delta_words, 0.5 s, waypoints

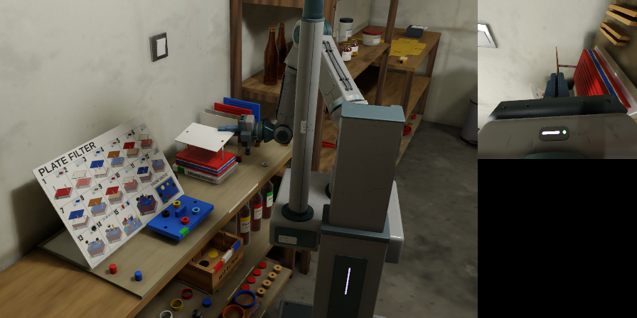R -63 671 1444, -98 6 18, 9 98 17, 3. Base. Camera 833, 0 48 88, 100 0 0

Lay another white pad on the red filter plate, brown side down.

R down 50 near 1 close 3 B500500500
